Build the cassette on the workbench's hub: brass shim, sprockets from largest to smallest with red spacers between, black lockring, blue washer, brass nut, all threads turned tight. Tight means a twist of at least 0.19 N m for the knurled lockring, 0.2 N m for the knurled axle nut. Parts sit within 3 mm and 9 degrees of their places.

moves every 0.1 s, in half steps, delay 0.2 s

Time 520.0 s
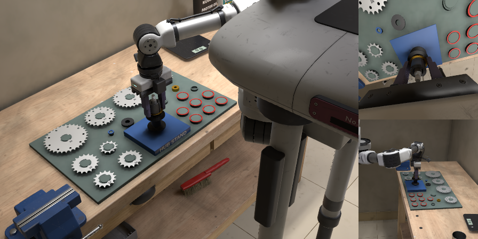C538 R472685500500600500576500565044e560621518

hold
hold
R500500500500500500510
hold
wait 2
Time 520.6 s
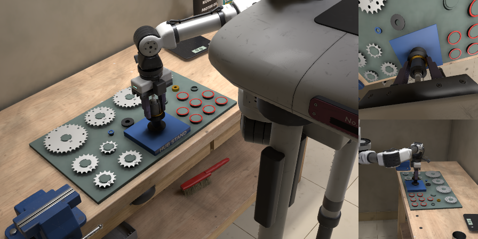C538 R472686500500600500576500565044e560620518

R500492500
R500472500
R501448502
R501424502
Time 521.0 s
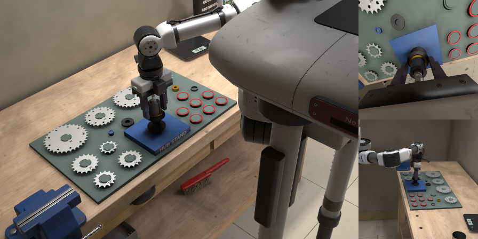C538 R472685500500600500576500565054e560620518

R494416500498500501500e502464488
R476438499496502506500
R450468499493506514540
R419496499487510521540
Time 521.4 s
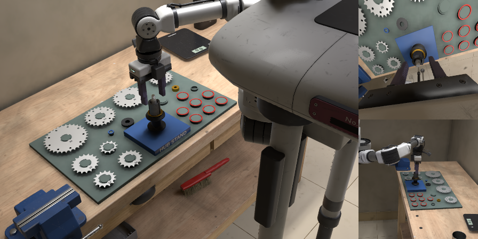C538 R472671500499600500576501565054e561614516

R402510498483512527540
R399518497483512531540e465546519
R408518497483512533540e478548516
R419516499482512534529e488554514
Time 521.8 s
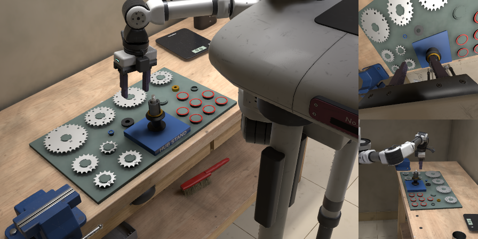C538 R457668500485599492578517560066e554618518

R430514499482514534500
R438514497482514534500
R445514497482514534500
R447514498482512534500
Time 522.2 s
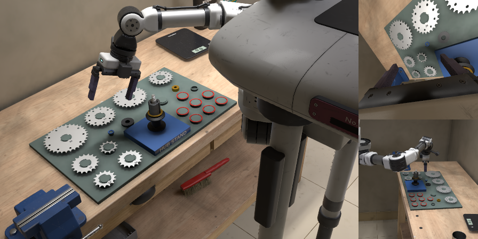C538 R439671500462591482577542549110e550629521

R448514500482512534500
R448512500483514533500
R450512499483514533500e505564496
R452512500483512531500e504564494
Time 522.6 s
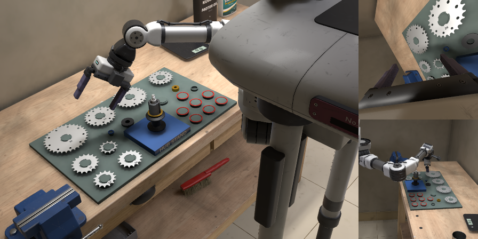C538 R427674500440576475567565535110e551644522

R455516501484512528500e501570491
R466528501488510522500e500564489
R478536498492506516500e500552489
R489534500e503534492
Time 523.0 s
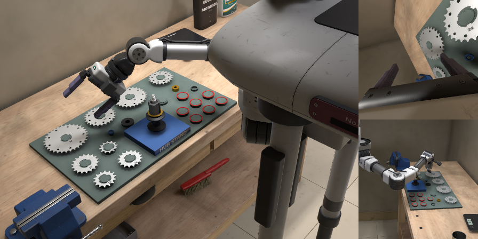C538 R417677500422557473553582520110e551658521

R496524502499502503500e500518496
R501514502e501508497
R502508499e502504499
R500504500
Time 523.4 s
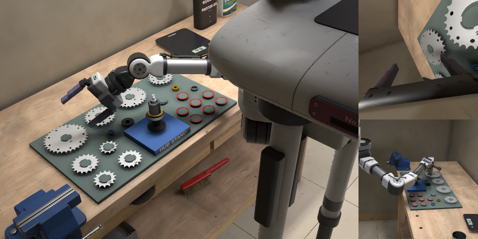C538 R414684500417550474548587515110e551666519

hold
hold
hold
hold
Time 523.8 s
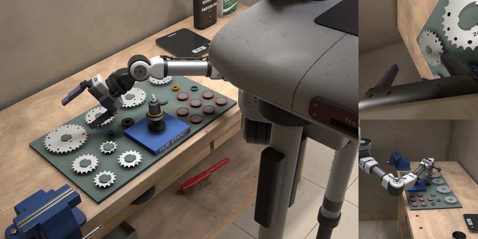C538 R414685500417550474548587515110e552667519

R500518500
R500534500
R496534500
R490526498
R482514492e481500501
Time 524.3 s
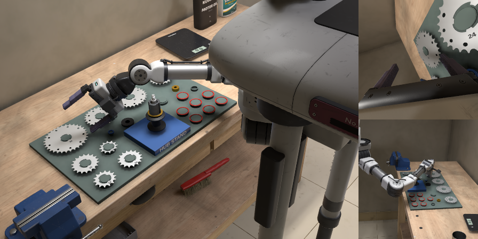C538 R414689500417550474548587515110e552669519

R475504491e476494504
R475500493e476494504
R482500494e484498502
R487500495e487500501
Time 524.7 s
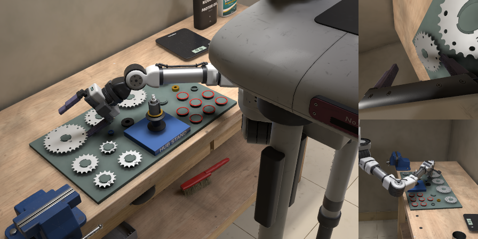C538 R410692499418550474548586515110e548670519

R490500496e492500501
hold
hold
hold
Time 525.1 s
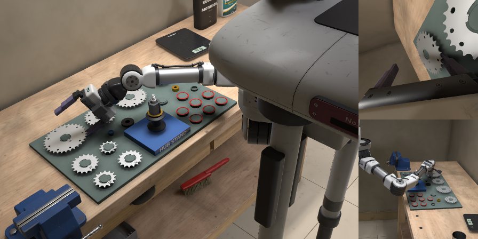C538 R407692498418550474548586516110e545669519

R500500500498500501460
R500500500498500501460
R500500500500500500460
hold
hold
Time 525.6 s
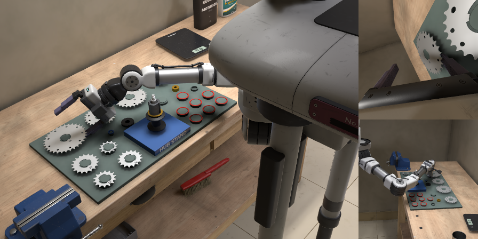C538 R407692498417550474548587515110e545670519

R500500500500500500460
R500500500500500500460
R500500500500500500460
R500500500500500500460
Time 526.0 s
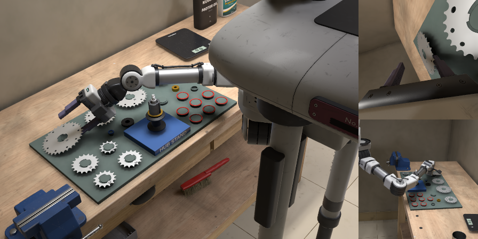C538 R407692498418550474548587515068e545670519

R500500500500500500461
hold
hold
hold
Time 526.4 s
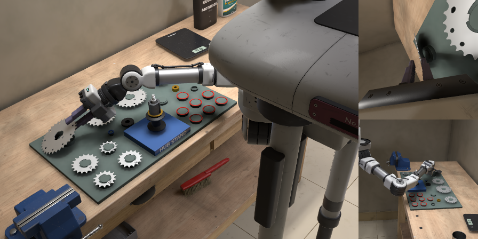C538 R407692498418550474548587515011e545670519

R500498500
R500492500498500505500
R498480501496500512500
R501468502495500519500
R508460503492500523500
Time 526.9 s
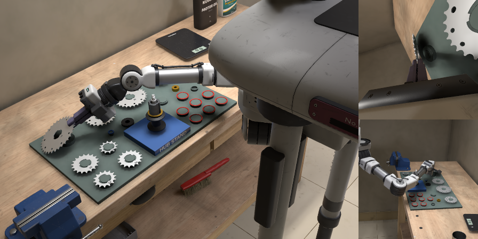C538 R407692498417549473547587515002e546670519

R529454512492500523500
R556452526493502520500e564530478
R579450534495502515500
R590450539496500512500
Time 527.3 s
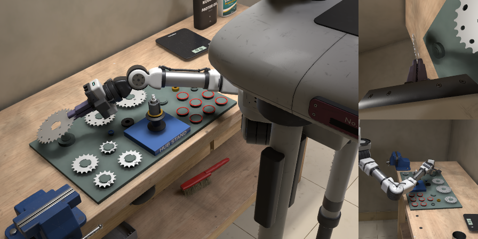C538 R410684499411535472534594511002e551677516

R594450539496500512500
R597452535495500513500e574536454
R602458527495500513500e572536449
R605464519495498515500e570542439
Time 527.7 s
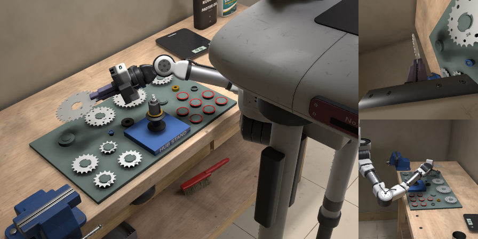C538 R428673507408525472524597508002e568683509

R609474507495498515500
R611482497495500515500
R612490488495500513500
R611494480495500513500e550550401
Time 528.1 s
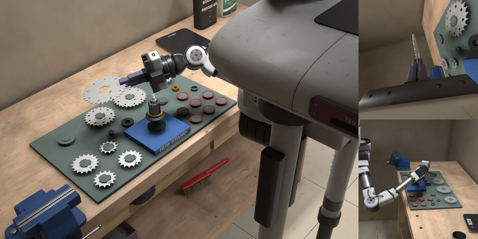C538 R450666510406515471514599504002e583692496

R601498477496498512500e540544403
R587500479498498510500e527538415
R565502484497498508500e516528435
R541502489498498505500e509516459
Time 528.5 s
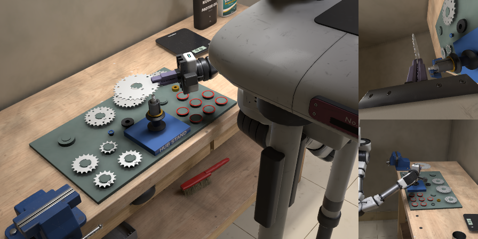C538 R474664507404505471504600502002e594703475

R521502493499498503500
R511500495
R506500498498500501500
hold
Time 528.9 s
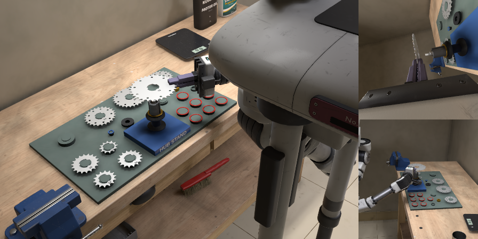C538 R484665504405500470500600500002e596707465

hold
hold
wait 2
R496510495
R492522492
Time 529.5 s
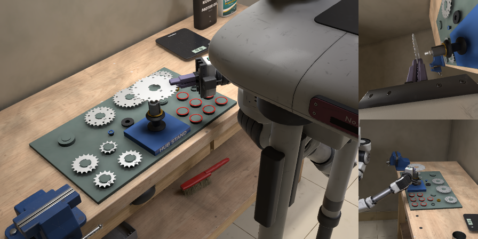C538 R484665504404500470500600500002e596707465

R493528494
R497528499
R500522500
R500514500
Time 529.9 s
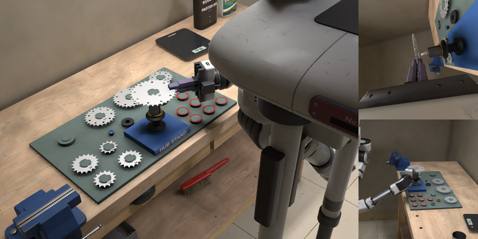C538 R483668503404500470500600500002e595709462

R500508500
R500504500
hold
hold
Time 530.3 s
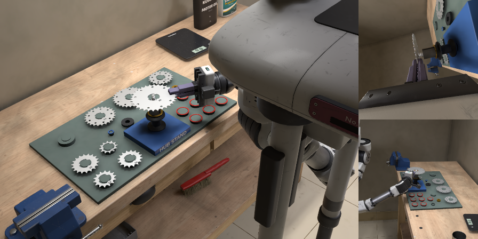C538 R483672503404500470500600500002e594711460

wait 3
R500498500501500502500e492508497
Re475524491
Re458536487
R499500498e451540486
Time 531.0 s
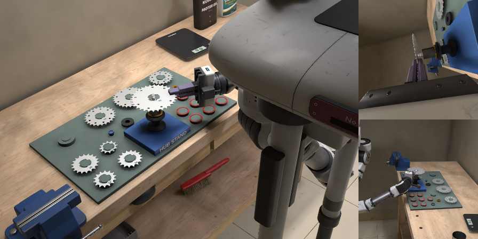C538 R483672503405500470500600500002e593711460

Re446538485
R500500500498500501500e449534487
R498506501495502498500e461522490
R499510503491502493500e480512493
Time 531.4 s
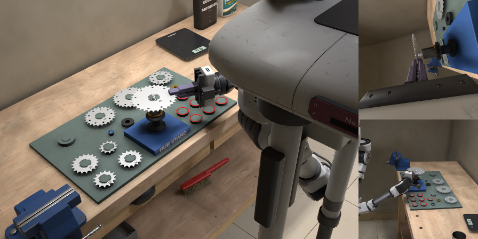C538 R483672503405500470500600500002e584719457

R499510503490502491500
R498510501491502493500
R498508501493500494500
R501504497496500495500
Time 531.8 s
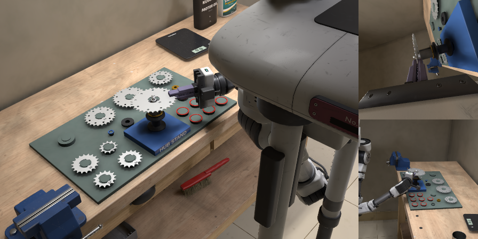C538 R483674503404503472505600494002e579722456

R503502497497500499500
R503502497
R502502499502500504500
R500504500504500505500
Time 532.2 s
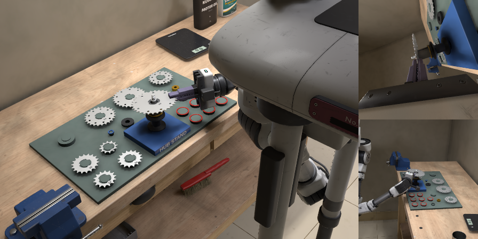C538 R483676503404505472508599491002e580721456

R500504500507500506500
R500506500509500507500
R500508500510500509500
R500508500509500505500
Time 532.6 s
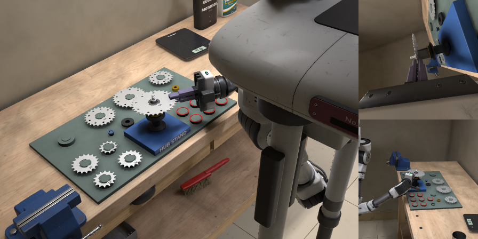C538 R483676503404503472504600495002e578723454

R500508500506500500500
R500508500
R498510501502500499500
R498510501
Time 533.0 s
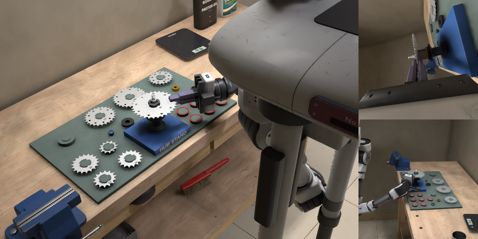C538 R483678503404503472502600501002e576724452

R500510500
R500510500
R500510500
R500510500
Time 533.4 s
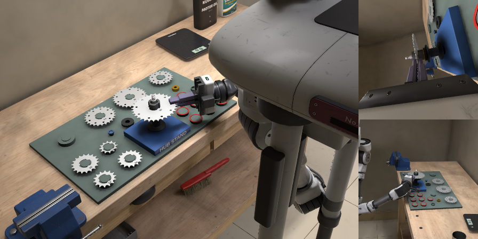C538 R483681503404503472503600501002e576725451

R500510500
R500510500
R500508500
R500506500
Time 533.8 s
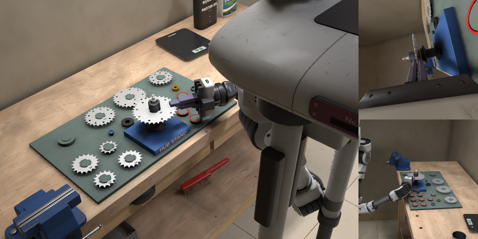C538 R483683503404503472503600501002e575725449

hold
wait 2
R500498500500500500511
hold
hold
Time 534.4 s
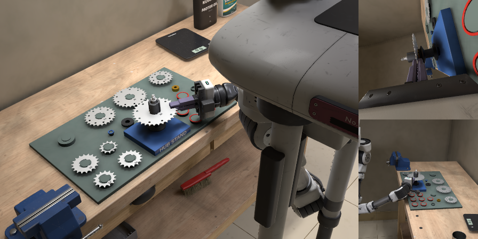C538 R483684503404503472503600501002e574726448

hold
R510500504
R527500508
R540496512
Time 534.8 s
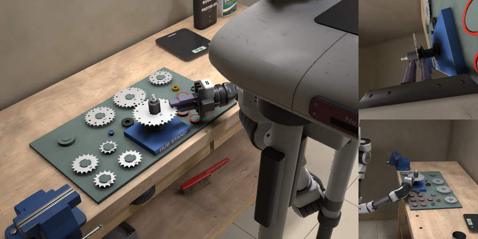C538 R483684503404503472503600501013e575726448

R542492513e496502500
R540474514e497498514
R535446511501498497500
R538422513502498495540
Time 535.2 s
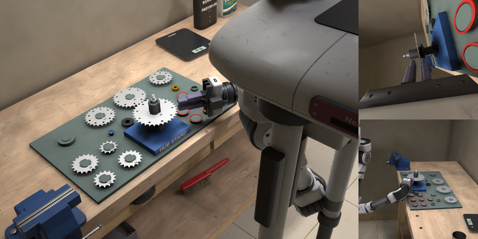C538 R490683505404503472503600501013e576725448

R542410517505498491500
R539418521509496485500
R529438518512494478500e573410578
R516466517514492472500
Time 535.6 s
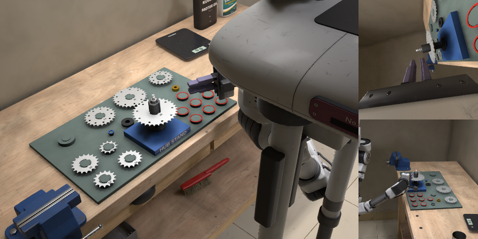C538 R499668508404508471507600503013e586717459

R502496514517492469500
R490518513519492468500
R486532512518492466500
R486534512519492466500
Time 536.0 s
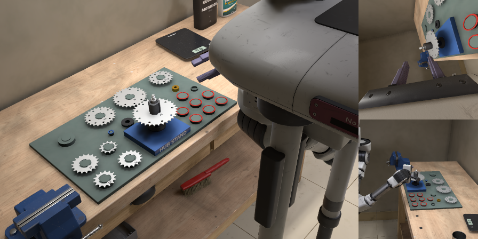C538 R502660512410529468526595515053e598699474

R488536512519492466500e512442540
R488536512518492466500
R488534512520492466500
R488532512520492466500
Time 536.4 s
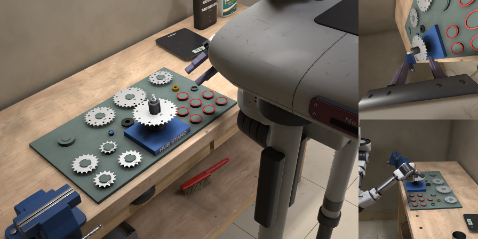C538 R500667514422555469547583529053e600687484

R488534512518492466500
R488532514518492466500
R490532513518492466500e483440542
R491532515518492466500e480440541
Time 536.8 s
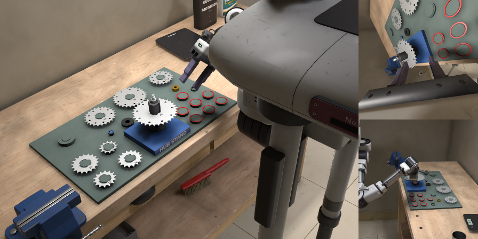C538 R497674517441576473564564543053e599675494

R491530515520492466500
R489530515520492466500
R489530515518492466500
R491528515518492466500
